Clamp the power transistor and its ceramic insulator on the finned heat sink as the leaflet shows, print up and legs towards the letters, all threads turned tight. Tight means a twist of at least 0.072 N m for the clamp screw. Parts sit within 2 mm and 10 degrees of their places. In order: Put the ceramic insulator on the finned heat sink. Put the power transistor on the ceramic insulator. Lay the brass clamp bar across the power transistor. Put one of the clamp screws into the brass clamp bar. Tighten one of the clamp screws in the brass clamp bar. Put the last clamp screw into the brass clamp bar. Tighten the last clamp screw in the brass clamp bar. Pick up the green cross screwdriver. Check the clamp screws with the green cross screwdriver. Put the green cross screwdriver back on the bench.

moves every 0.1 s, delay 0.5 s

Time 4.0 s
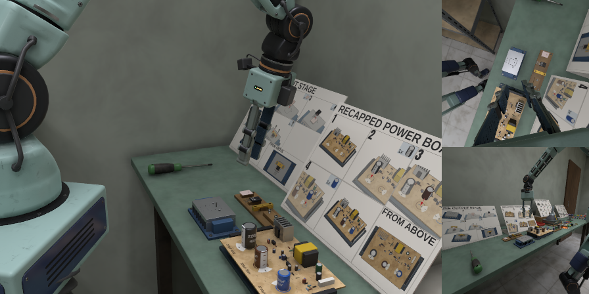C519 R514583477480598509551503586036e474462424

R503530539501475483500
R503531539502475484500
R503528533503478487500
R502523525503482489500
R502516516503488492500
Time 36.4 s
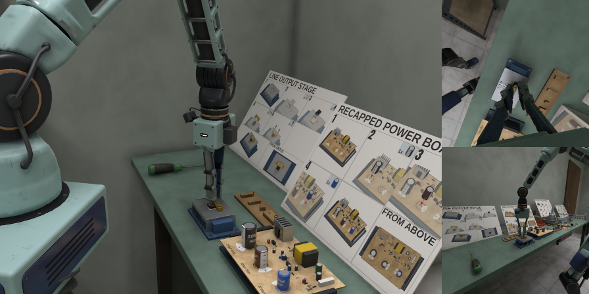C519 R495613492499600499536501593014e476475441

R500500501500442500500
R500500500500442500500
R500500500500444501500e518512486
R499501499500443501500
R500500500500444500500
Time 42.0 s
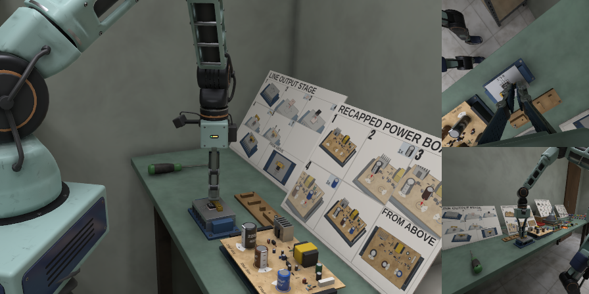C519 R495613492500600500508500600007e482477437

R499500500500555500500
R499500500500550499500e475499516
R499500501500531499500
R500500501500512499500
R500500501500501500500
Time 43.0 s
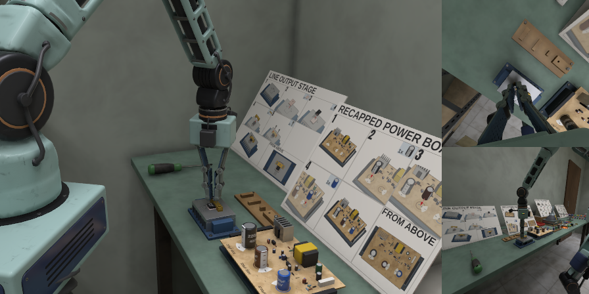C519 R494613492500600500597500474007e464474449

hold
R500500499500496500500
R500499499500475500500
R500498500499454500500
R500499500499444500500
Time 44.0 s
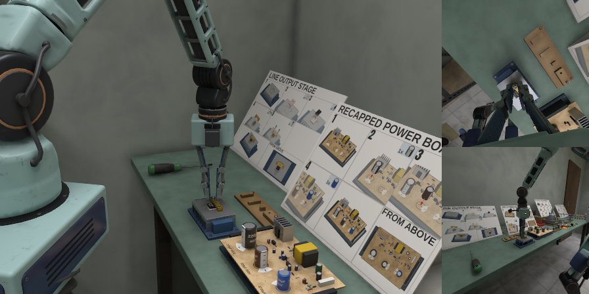C519 R494613492500600499599500510014e466474447

R500500500500443501500
R500501500500443500500e519507488
R500501500500443500500
R500500500499443500500
R500500500500442500500e519510487
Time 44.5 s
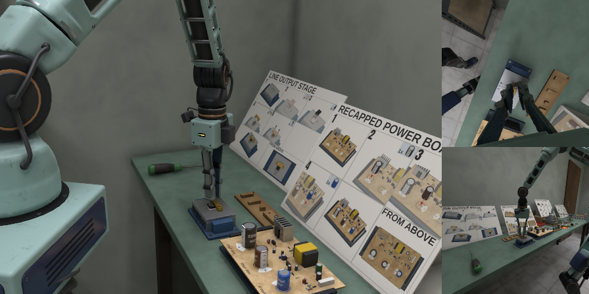C519 R494613492501600500536500593014e476475441

R500500500500442501500
R500500499500443501500
R500500501500443500500
R500501500500444500500e516513489
R500500500500443500500
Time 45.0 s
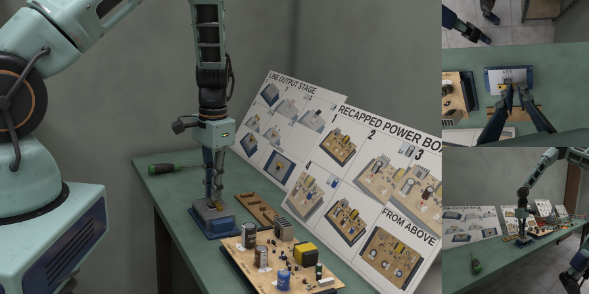C519 R495613492500600499435501576014e486478435

R500500500500444500500e515514489
R499500500500442500500
R501501500500442500500
R500500500500443500500e512515491
R500500500500443500500
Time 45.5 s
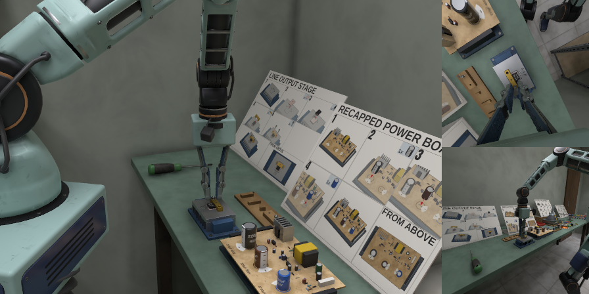C519 R495613492500600500403500475014e495484427

R500500500500442500500
R500500500500443500500e510514493
R500501499500443500500
R501501499500443500500e509515493
R500500500500444500500
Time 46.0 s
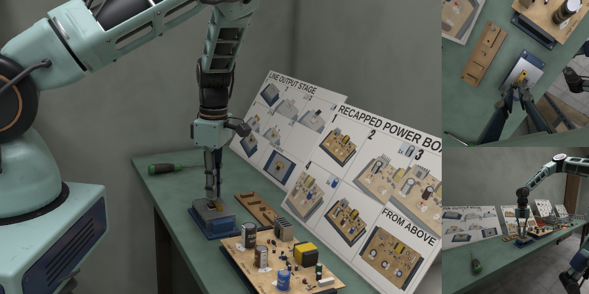C519 R495613492500600500476500403014e503492422

R500501501500458500500
R500501500500474500500
R499501500500488500500e503506498
hold
R500501500500500500500
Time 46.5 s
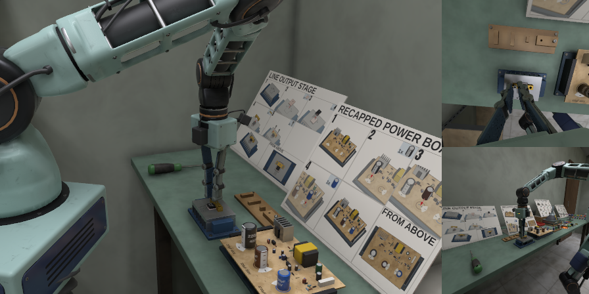C519 R495613492500600500576500435014e508499418

R501500500
hold
R500500500500500500500
hold
R500500500500500500487
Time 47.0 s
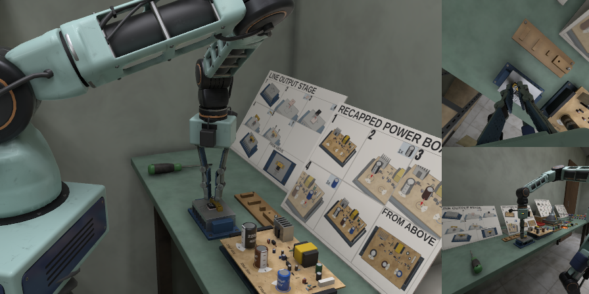C519 R495613492500600500597500474014e510503416

hold
hold
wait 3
R500500500500512500500
R500500500500534500500
R500500500500550500500e494489505
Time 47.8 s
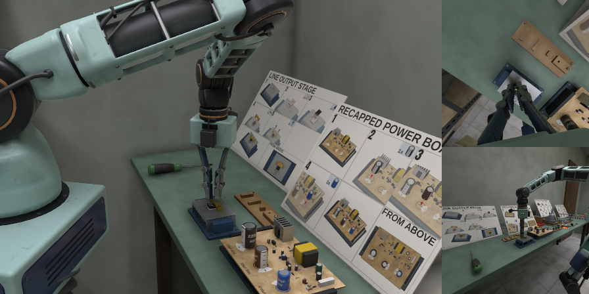C519 R495613492500600500597500474008e510503416

R500500500500555500500
R500500500500555500500
R500500500500555500500e492488507
R500500500500556499500
R500500500499556500500e490487508
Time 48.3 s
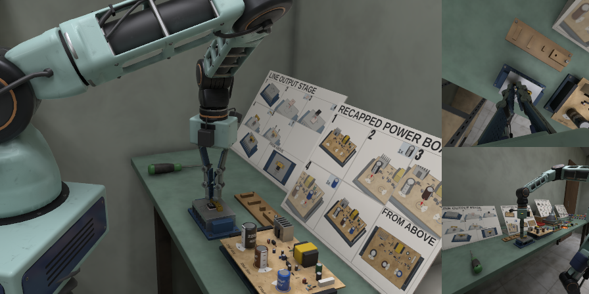C519 R495613492500600500588500452007e509501417

R500500499499556500500
R500500499500555500500e489487509
R500500499500555499500
R500500499499555500500e488488510
R500500499499555500500
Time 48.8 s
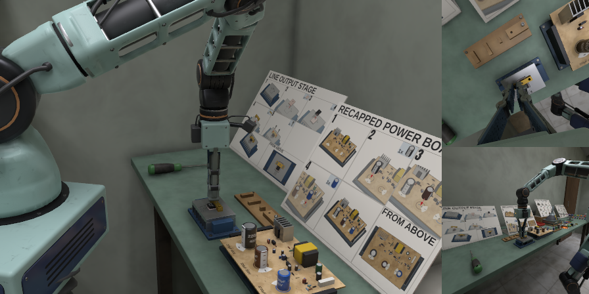C519 R495613492500600500503500400007e504494421

R500500499499554500500e486489510
R500500499499554500500
R499500499499554499500e485489511
R499500499499554499500
R499500499500556500500
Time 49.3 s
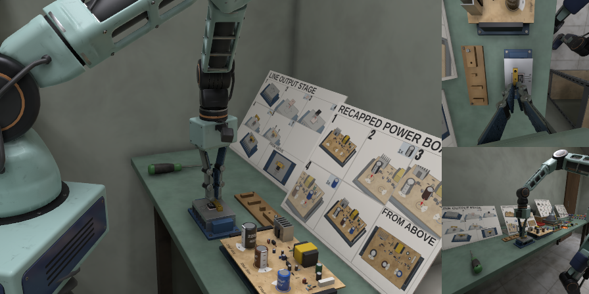C519 R495613492500600500414500449007e498487426

R499500499500556500500
R499500499499554500500e484492512
R499499499499555500500
R499499499500555500500
R499499499500555500500
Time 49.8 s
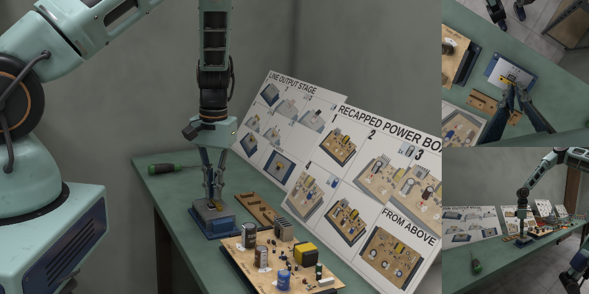C519 R495614492500600500412500547007e490481432

R499499500499556500500e483496512
R499499500499555499500
R499499500500555499500
R499499500500555499500e483497511
R500499500500556500500
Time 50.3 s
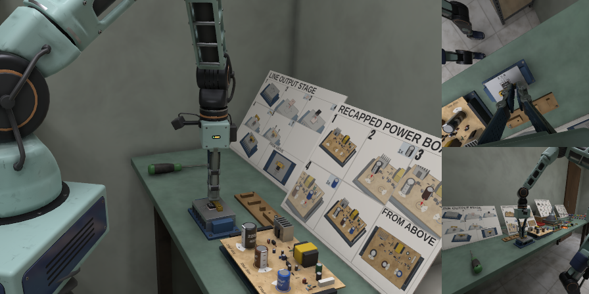C519 R495614492500600500497500600007e481476438

R500499500500555500500
R500499499500554499500
R500499500500542499500e478500513
R500499500499520499500
hold
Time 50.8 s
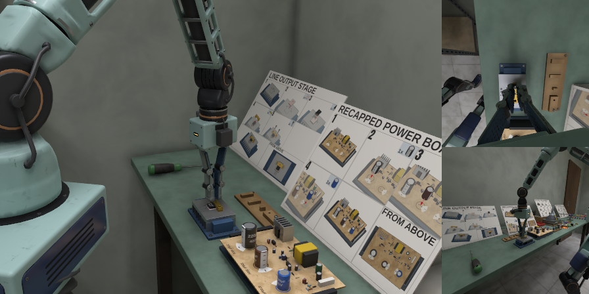C519 R495614492500600500585500552007e471474444

hold
hold
hold
hold
R500498499
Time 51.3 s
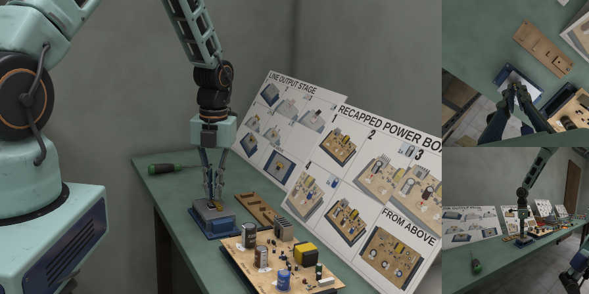C519 R494614492500600500597500474007e462474450

hold
hold
R500498499500500500510
R500498499500500500506
hold
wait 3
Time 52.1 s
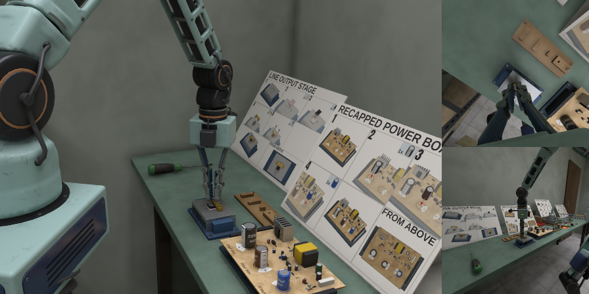C519 R494614492500600499597500474008e462474450

R500500500500487500500
R500498500500464500500
R500497500500448501500
R500499500500443501500
R500500501500442501500e521501487
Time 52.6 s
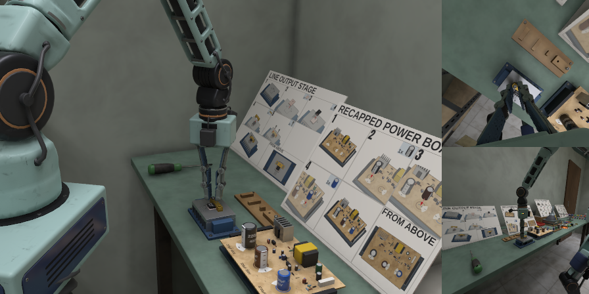C519 R494613492500600499597500474014e462474450

R500500500500442500500
R501500500500443500500
R500501500500443501500e520504487
R500500501500444501500
R500500500500443500500e519506487
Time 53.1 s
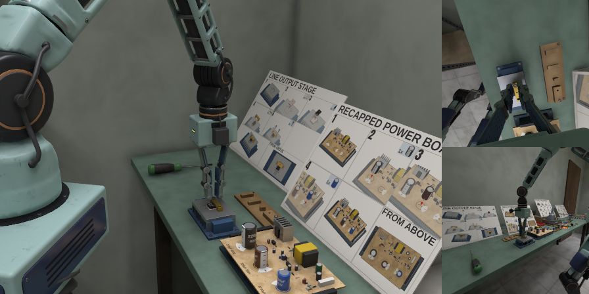C519 R494613492500600499586500551014e467473446

R499500500500442500500
R500500499500442501500
R500500500500443501500
R500501500500444500500e519510488
R500501500500442500500
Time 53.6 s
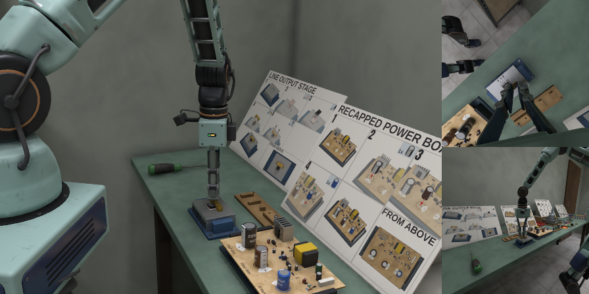C519 R495612492500600499495501600014e478475440

R500500500500442500500
R500500500500443500500
R500500500499442500500e517514488
R500500500500444500500
R500501500500443501500
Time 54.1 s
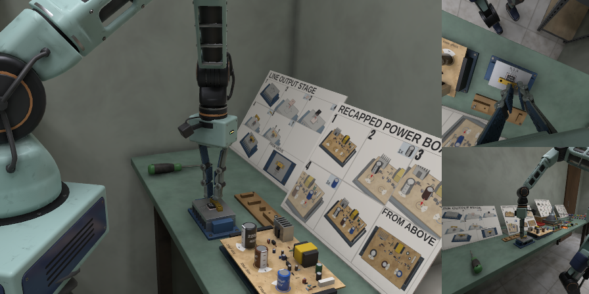C519 R495613492500600500408500540014e488479433

R500501500500442500500e515514490
R500500500500443500500
R500500499500442500500
R500500500500442500500e512515491
R500500500500443500500
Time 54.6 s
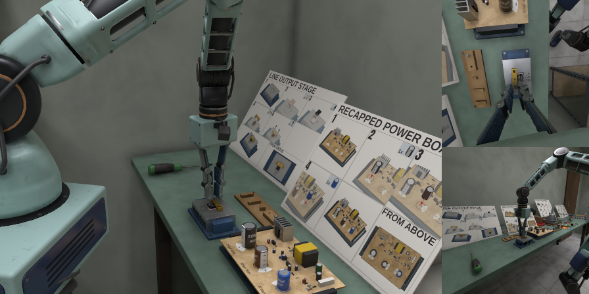C519 R495612492500600500422500437014e496485426

R500501500500442500500
R500501500500442500500e510516492
R500500500500443500500
R500501500500450500500
R500501500500465500500
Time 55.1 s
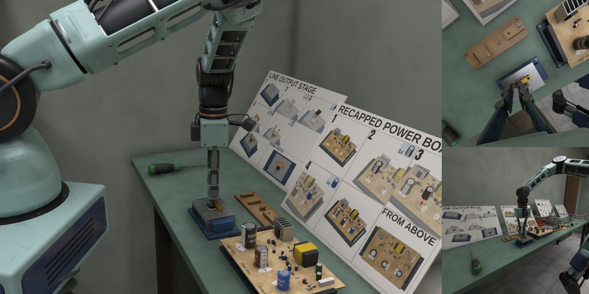C519 R495612492500600499519499402014e504493421

R500502500500481500500e503507499
hold
R500500500
hold
hold
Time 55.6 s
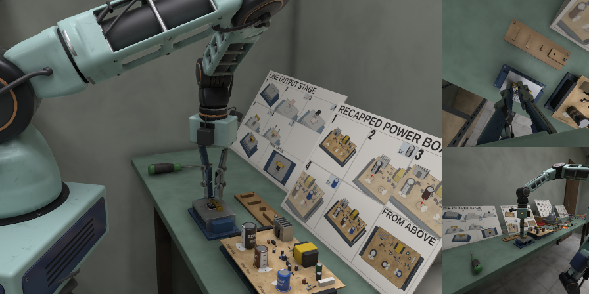C519 R495613492500600500593500464014e508500417

hold
hold
R500501500
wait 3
R499500500500500500487
hold
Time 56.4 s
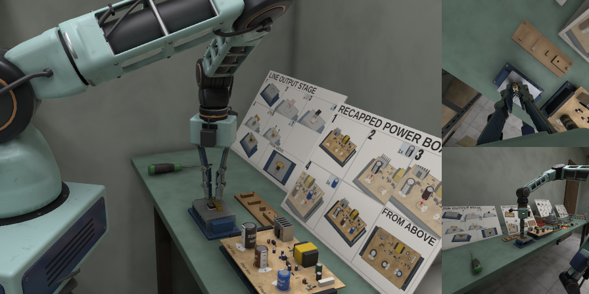C519 R495613492500600500597500474014e509501416

R500500500
hold
hold
hold
R500500500500512500500
R500500500500534500500e496494504
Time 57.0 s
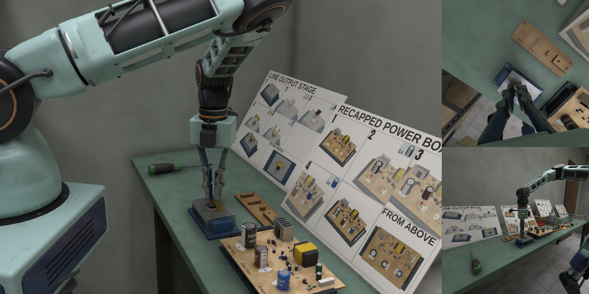C519 R495613492500600500597500474008e509501417

R500500500500550500500
R500500500500554500500
R500500500500556500500e492488507
R500500500500555500500
R500500500500556500500e491488508
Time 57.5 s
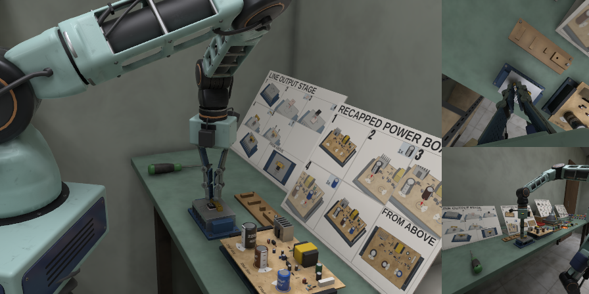C519 R495613492500600500592500460007e509501417

R500500500499554500500
R500500500499555500500
R500500500500554499500e489488509
R500500500500555499500
R500500499500555500500
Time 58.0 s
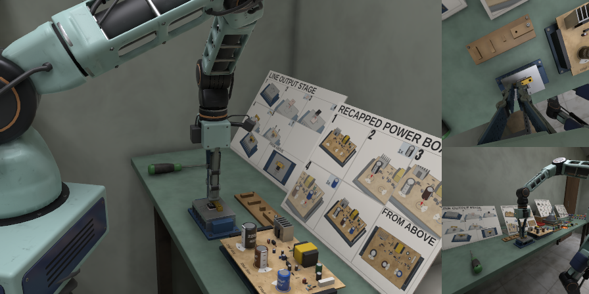C519 R494613492500600500513500401007e504494420

R500500499500556500500
R500500499499555500500e486489511
R499500499499556500500
R499500499499555500500
R499500499500554500500e485491511
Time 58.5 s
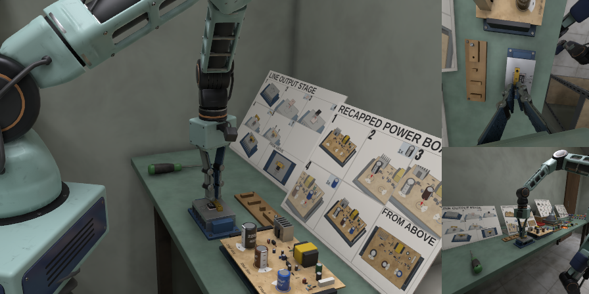C519 R495613493500600500421500439007e499488425

R499500499500555500500
R499500499500556500500
R499500499499556500500e483492512
R498500499499555500500
R498500499500555500500
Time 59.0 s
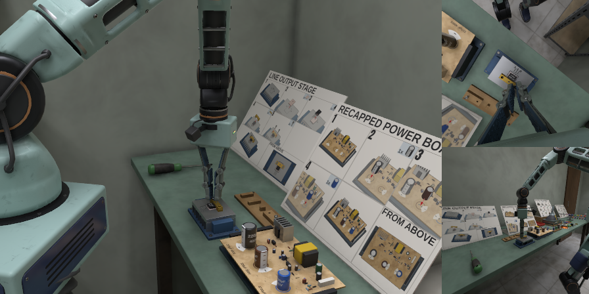C519 R495614493500600500408500538007e490481432

R498500500500554499500e483495511
R498500500500555500500
R498500500500555500500
R498499500500554500500
R498499500500555500500
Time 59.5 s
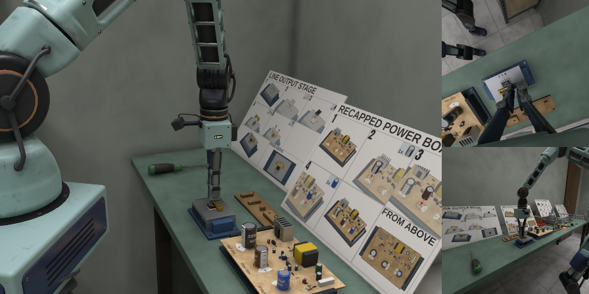C519 R495614492500600500487500599007e481477438

R498499500500555500500
R499499500499554500500e483499512
R499499500499555500500
R499499501500542499500
R499499501500520499500
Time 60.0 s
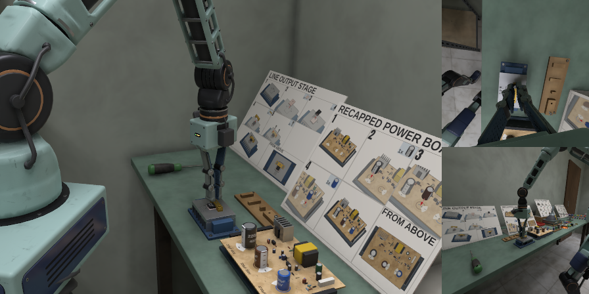C519 R495614492500600500580500560007e472474444

hold
hold
R499499500500499500512
R499498500
hold
